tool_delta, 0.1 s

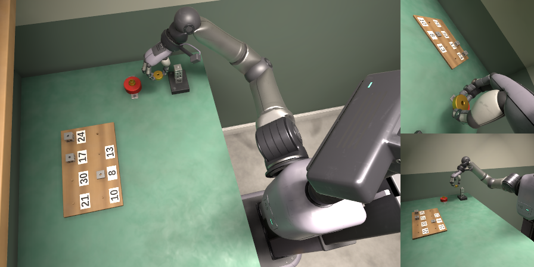R -95 759 543, 0 100 -1, -95 0 -32, 22, tips 12 21 104, 20 56 106, 5 55 105, -8 36 47. Base. Camera 902, 4 91 41, 100 -5 0

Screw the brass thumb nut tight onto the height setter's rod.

R471447492501500499485t501516495i499492498m500491497r500500500 B500500500
